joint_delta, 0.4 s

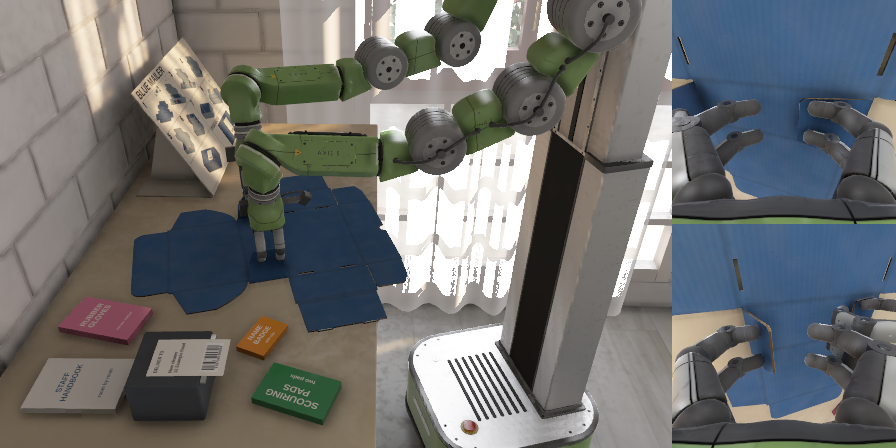R joints -6 25 42 27 159 112 60, 626 -71 57, 0 28 -96, -1 96 28, 46, tips 18 -31 130, 18 31 130, -18 31 130, -18 -31 130. L joints -9 29 24 42 52 -112 -43, 621 40 26, 0 -28 -96, 0 96 -28, 46, tips 18 31 131, 18 -31 130, -18 -31 130, -18 30 131. Torso joints 754. Base. Camera 698 1084 754, -17 -82 -55, -98 22 -2

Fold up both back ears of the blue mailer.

R460537420497537422564499t500501500i500499500m500499500r500500500 L536471560515549418524501t500500500i500500500m500500500r500501501 B500500500
